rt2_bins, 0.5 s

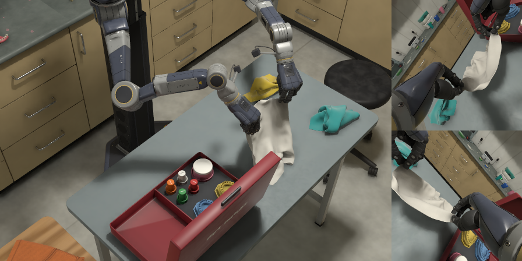R 608 -99 979, 1 0 -100, 97 26 1, 0, tips 17 44 122, 24 57 125, 6 54 124, -10 43 56, -22 42 51. L 614 101 980, 0 0 -100, -86 50 0, 0, tips 14 -38 125, 25 -47 125, 8 -50 126, -10 -43 56, -22 -42 51. Base. Camera 1310 -1147 2353, -45 50 -74, 74 67 0

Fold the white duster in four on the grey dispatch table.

0 84 114 193 133 107 119 255 128 128 128 128 128 128 128 128 128 128 128 128 128 128 128 80 128 192 118 109 161 255 128 128 128 128 128 128 128 128 128 128 128 128 128 128 128 128 128 128
